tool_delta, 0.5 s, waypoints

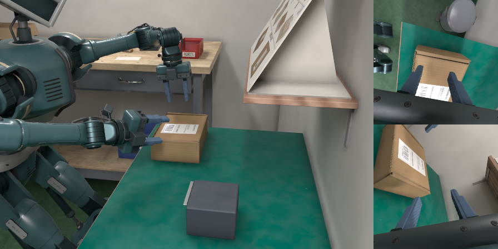R -76 434 980, 77 21 60, 31 -95 -6, 60. L -33 432 1248, 13 99 -3, 98 -13 -16, 50. Base. Camera 568, 0 39 92, 100 1 0

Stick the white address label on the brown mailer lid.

R500500500 L580509483490500500530
